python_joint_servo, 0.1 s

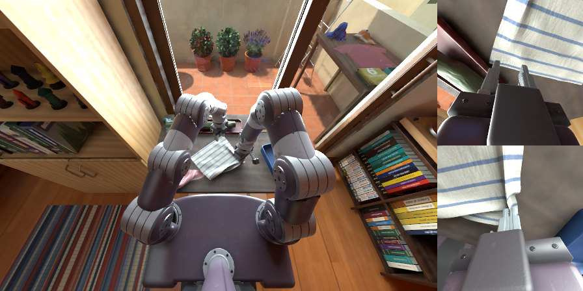R joints -11 25 38 102 0 15 -30, 382 -126 30, 0 0 -100, 66 -75 0, 2. L joints -22 64 -5 78 0 43 -114, 531 -4 46, 0 -1 -100, -70 71 -1, 40. Torso joints 698. Base. Head 0 57. Camera 13 -1 760, 54 0 -84, 0 -100 0
right.servo_j([-0.196, 0.438, 0.656, 1.788, 0.001, 0.263, -0.528])
right.gripper.move(0.002)
left.servo_j([-0.388, 1.110, -0.089, 1.370, 0.008, 0.743, -1.984])
left.gripper.move(0.040)
torso.move(0.698)
base.move(0.000, 0.000, 0.000)
head.move(0.000, 1.001)

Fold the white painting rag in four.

right.servo_j([-0.190, 0.435, 0.658, 1.792, 0.002, 0.261, -0.545])
right.gripper.move(0.003)
left.servo_j([-0.389, 1.113, -0.087, 1.368, 0.010, 0.739, -1.983])
head.move(-0.002, 1.001)
